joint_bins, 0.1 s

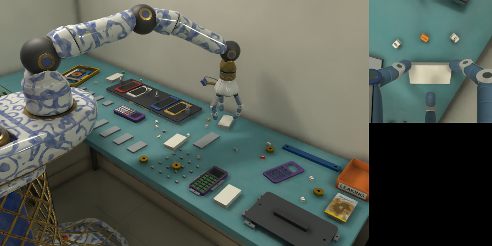R joints 15 73 -36 53 39 64 -34, 596 -314 843, 0 0 -100, 97 -23 0, 70, tips 0 -43 147, 37 21 147, -37 21 147. Torso joints 581. Base. Camera -449 -952 1516, 67 54 -51, 63 -77 2

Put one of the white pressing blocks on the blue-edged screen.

128 129 128 127 128 127 128 126 128 128 128 128 128 128 128 128 128 128 128 128 128
